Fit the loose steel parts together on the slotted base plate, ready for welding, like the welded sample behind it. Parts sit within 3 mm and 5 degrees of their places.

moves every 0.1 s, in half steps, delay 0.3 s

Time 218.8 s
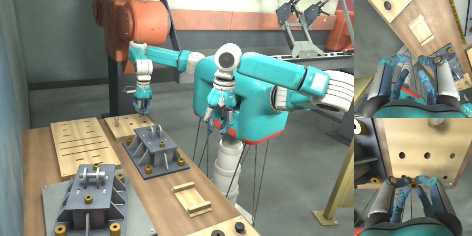C525 R469634545500600500531500595014t500487622i514500623m500514623r487500623e453579616 L535594438499600501417499444032t500523623i523500623m500477623r477500623e606554422

R526472401
R522482417
R516496438
R511506465
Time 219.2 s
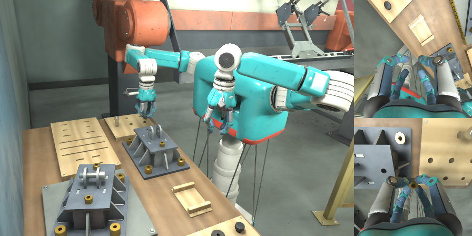C525 R475627523501600500531500595014t500487622i514500623m500514623r487500623e453578592 L535594438499600501417499444032t500523623i523500623m500477623r477500623e606554422

R505508487
R502506500
R500502502
R500500502
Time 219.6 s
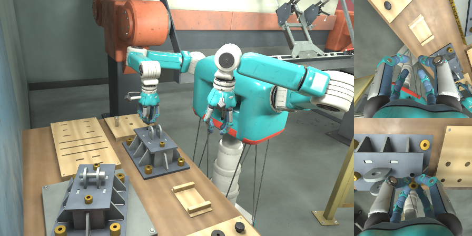C525 R479627508501600500531500595014t500487622i514500623m500514623r487500623e457578578 L535594438499600501417500444032t500523623i523500623m500477623r477500623e606554422

hold
hold
hold
R502500500502500498500
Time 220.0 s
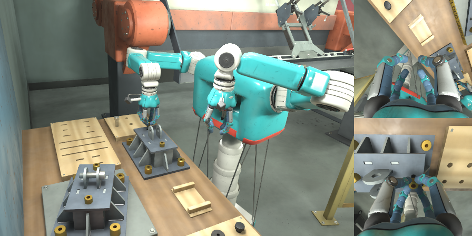C525 R479628508501600500531500595014t500487622i514500623m500514623r487500623e457579578 L535594438499600501417500444032t500523623i523500623m500477623r477500623e606554422

R500504500504500496500
R500508502504500496500
R500508502t500520487i468501475m500468475r532501475
R502508500i468501475r532501475
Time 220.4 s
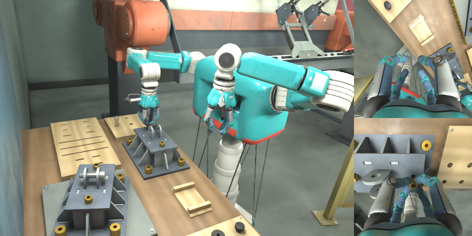C525 R479628508501600500531499595014t500487622i514500623m500514623r487500623e457579577 L535594438499600501417500444032t500523623i523500623m500477623r477500623e606554422

R502508500i468501475r532501475
R502510502i468501475r532501475
R500510502i468501475r532501475
R500508502i468502475r532502475
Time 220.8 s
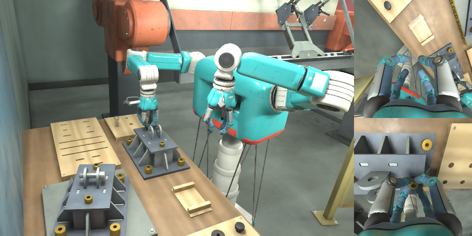C525 R478631508503600502531497595014t500487622i514500623m500514623r487500623e457580577 L535594438499600501417500444032t500523623i523500623m500477623r477500623e606554422

R502504500i468502475r532502475
R502502502i468502475r532502475
R502502502i468502475r532502475
Ri468502475r532502475
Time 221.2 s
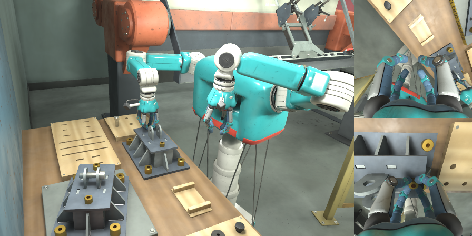C525 R478633508503600502531497595014t500487622i514500623m500514623r487500623e457582577 L535594438499600501417500444032t500523623i523500623m500477623r477500623e606554422

Ri468502475r532502475
Ri468502475r532502475
R500498500i468502475r532502475
Ri468502475m501468475r532502475
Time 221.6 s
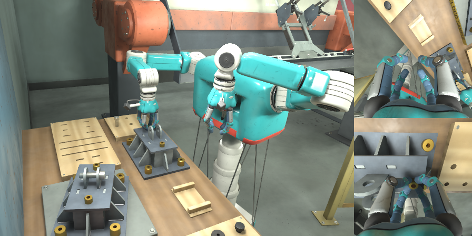C525 R478633508503600502531497595013t500487622i514500623m500514623r487500623e457582577 L535594438499600501417500444032t500523623i523500623m500477623r477500623e606554422

R502498502i468502475m501468475r532502475
Ri468502475m501468475r532502475
Rt500518488i470502478m501470478r530502478
Rt500509496i485501492m500485492r515501492
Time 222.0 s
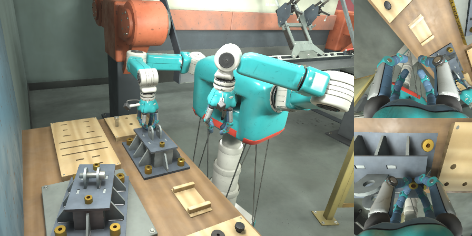C525 R478633508503600502531497595014t500487622i514500623m500514623r487500623e457582577 L535594438499600501417500444032t500523623i523500623m500477623r477500623e606554422

Rt500499500i500500501m500500501r500500501
Rt500498500i501500500m500501500r498500500
Rt500497500i502500500m500502500r497500500
Rt500497500i503500499m500503499r497500499
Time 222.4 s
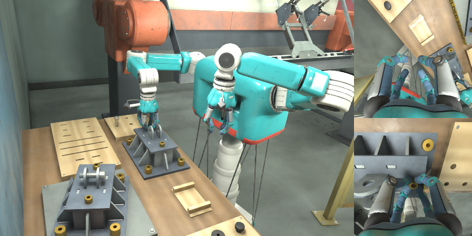C525 R478633508503600502531497595014t500487622i514500623m500515623r487500623e457582577 L535594438499600501417500444032t500523623i523500623m500477623r477500623e606554422

Rt500493500i507500499m500507499r492500499
Rm500506500r493500500
Rm500504500r495500500
hold
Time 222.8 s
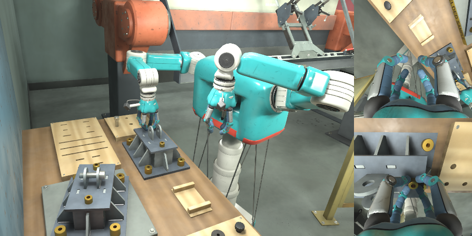C525 R478633508503600502531497595020t500484623i517500623m500517623r484500623e457582577 L535594438499600501417500444032t500523623i523500623m500477623r477500623e606554422

hold
R502490500
R502478502
R495466509500508500500
